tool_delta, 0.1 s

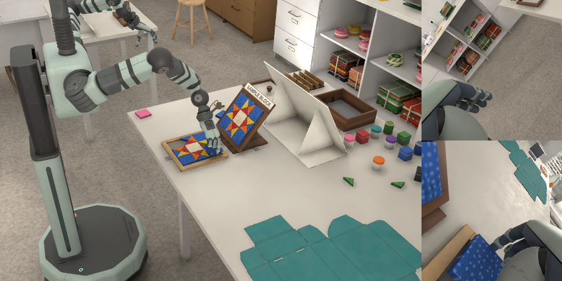R 15 1041 1438, 0 100 1, 44 1 -90, 35, tips 13 6 105, 12 71 105, 5 38 56, -8 35 50. L -314 879 2086, -1 100 0, -86 -1 -50, 81, tips 13 10 103, 18 -89 104, 3 -89 105, -11 -90 102. Base. Camera 1929, 0 57 82, 100 0 0

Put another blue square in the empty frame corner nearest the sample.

R500500504500500501485t500506500i500494500m500500500r500500500 L500500500500500500500 B500500500
